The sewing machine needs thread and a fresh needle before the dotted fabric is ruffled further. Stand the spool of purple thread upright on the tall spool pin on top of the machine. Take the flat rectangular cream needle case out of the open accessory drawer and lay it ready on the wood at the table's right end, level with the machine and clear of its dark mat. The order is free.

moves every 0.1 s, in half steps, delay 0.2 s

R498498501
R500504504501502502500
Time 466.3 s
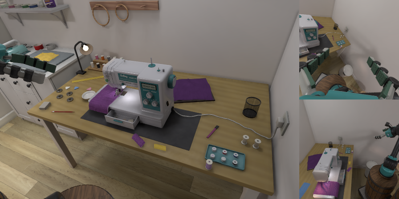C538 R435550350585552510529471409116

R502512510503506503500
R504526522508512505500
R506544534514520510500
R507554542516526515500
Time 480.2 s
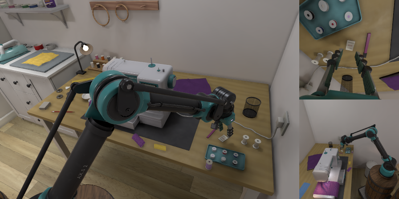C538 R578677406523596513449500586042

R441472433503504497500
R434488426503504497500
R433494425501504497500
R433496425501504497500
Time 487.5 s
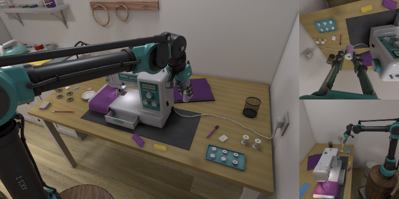C538 R527613413524594523430500571025

R460428577502488499500
R457432580502488499500
R457438584503488501500
R456442587503486501500
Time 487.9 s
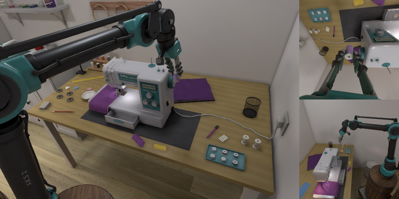C538 R518598430522594525424501564025

R453450590502486499500
R450460594502484499500
R450474595502484499500
R450486595502484499500
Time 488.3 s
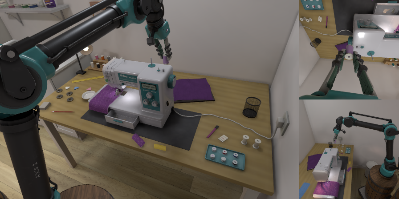C538 R508587450519594528417500556025

R448496596503484501500
R450502589503486501500
R459508573502490499500
R470512556502492499500
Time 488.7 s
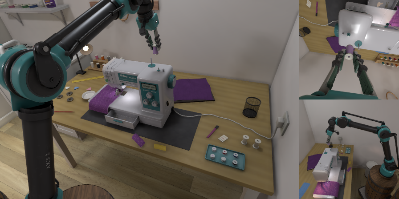C538 R498586471516594530411500546025

R482514532
R490514512501498502500
hold
hold
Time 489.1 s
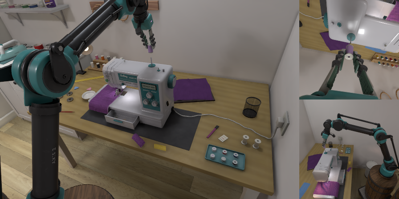C538 R494590480515594531410500543025

R499496498
hold
hold
hold
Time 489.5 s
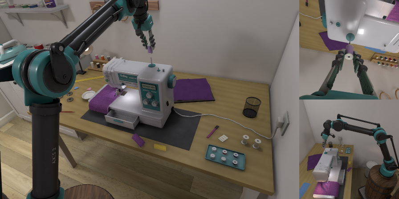C538 R493590480514594531410500543025

R498496494
R500496494
hold
hold
hold
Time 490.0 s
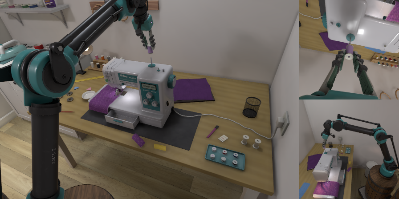C538 R494590480514594531410500543025

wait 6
R499506496
R499514496
R500518496
R500520496
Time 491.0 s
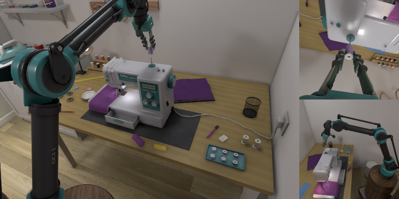C538 R494592479514594531410500543025

R499514496
R497508499
R497504499
R499504498
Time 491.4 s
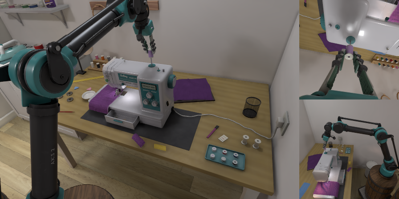C538 R494596479514594531410500543025

hold
hold
hold
R499506498
R499516498
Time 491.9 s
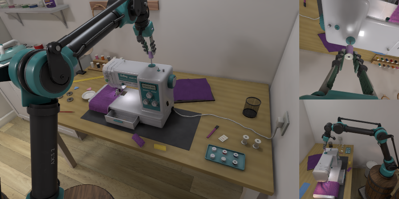C538 R494597479514594531410500543025

R499526496
R497532497
R497532499
R499526498
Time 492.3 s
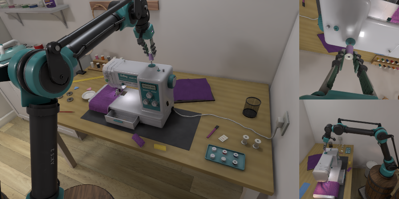C538 R494602479514594531410500543025

R499516496
R499508496500500500521
hold
R499498498
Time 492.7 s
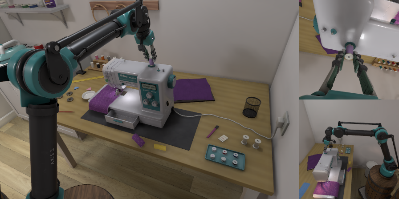C538 R494608479514594531410500543025

hold
hold
hold
hold
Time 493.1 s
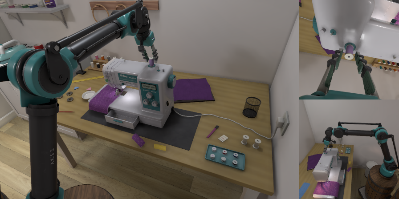C538 R494608479514594531410500543046

hold
R495484493
R493466488
R490442480
R488422473
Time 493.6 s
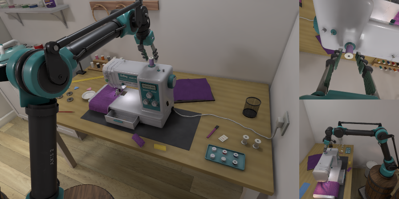C538 R493605478514594531410500543046

R484412470
R484414470
R489434476
R494460485
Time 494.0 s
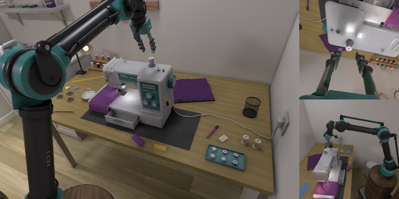C538 R490587472514594531410500543046

R497480493
hold
hold
hold
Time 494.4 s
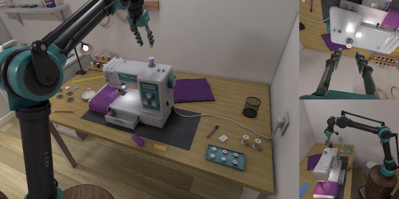C538 R490582471514594531410500543046

hold
hold
hold
hold
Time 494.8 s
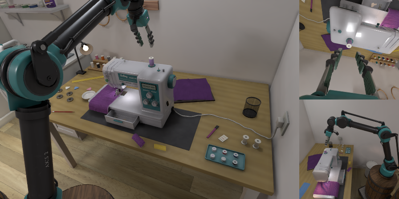C538 R490582471514594531410500543046

hold
hold
hold
hold
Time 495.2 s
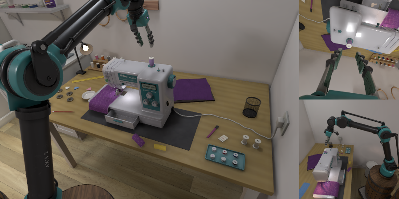C538 R490582471514594531410500543046

done
